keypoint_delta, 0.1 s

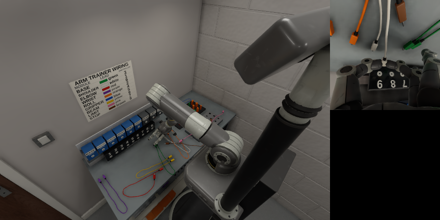R -72 1035 845, -47 86 19, -51 -9 -85, 7, tips 0 -19 156, 30 103 172, 0 12 160, -30 95 176. Base. Camera 1084, -1 67 74, 100 2 0

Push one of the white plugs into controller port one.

R500500500496500494503501506t500507496i500494503m500489494r500498501 B500500500
